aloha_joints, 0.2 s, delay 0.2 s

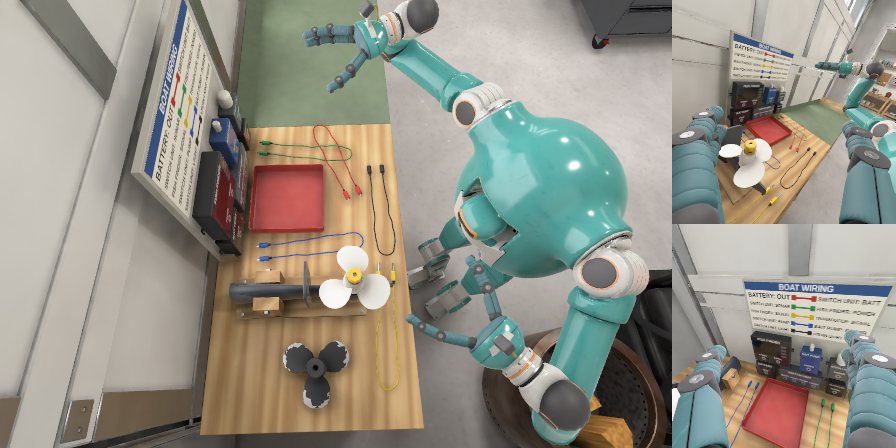R joints 27 80 53 137 68 -91 130, 399 -401 493, 98 -7 -20, -7 -100 3, 126, tips 0 -75 146, 12 74 147, -12 74 147. L joints 49 47 19 125 -73 71 -87, 405 138 426, 28 -96 -9, -93 -29 23, 126, tips 0 75 145, 12 -74 147, -12 -74 147. Torso joints 457. Base. Camera 632 193 1063, -16 -37 -92, -91 42 -1
[0.861, 0.813, 0.334, 2.176, -1.268, 1.245, -1.512, 1.00, 0.000, 0.075, 0.145, 0.012, -0.074, 0.147, -0.012, -0.074, 0.147, 0.474, 1.405, 0.927, 2.387, 1.183, -1.581, 2.272, 1.00, 0.000, -0.075, 0.146, 0.012, 0.074, 0.147, -0.012, 0.074, 0.147, 0.457, 0.000, 0.000, 0.000]

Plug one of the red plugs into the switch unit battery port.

[0.859, 0.812, 0.336, 2.173, -1.265, 1.248, -1.517, 1.00, 0.000, 0.075, 0.145, 0.012, -0.074, 0.147, -0.012, -0.074, 0.147, 0.475, 1.408, 0.922, 2.388, 1.183, -1.579, 2.276, 1.00, 0.000, -0.075, 0.146, 0.012, 0.074, 0.147, -0.012, 0.074, 0.147, 0.457, -0.005, -0.029, 0.141]
